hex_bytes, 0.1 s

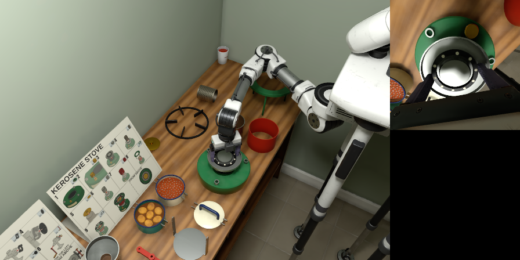R 118 1121 878, 0 100 0, 96 0 28, 98. Base. Camera 2042, 0 74 67, 100 1 0

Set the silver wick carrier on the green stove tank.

80080080080080080000F800800800
